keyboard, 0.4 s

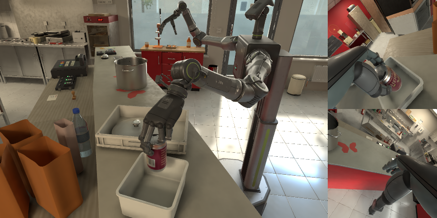R 41 280 1999, 0 100 0, -99 0 14, 114, tips 18 -13 147, 25 124 148, 5 125 149, -15 125 145, -33 123 122. L -23 409 539, -5 100 -8, 59 9 80, 59, tips 18 -16 148, 28 -92 149, 8 -93 149, -12 -51 67, -26 -50 60. Camera 607, 0 46 89, 100 0 0

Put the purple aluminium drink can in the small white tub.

L> a2 f63 s26 q1 x15
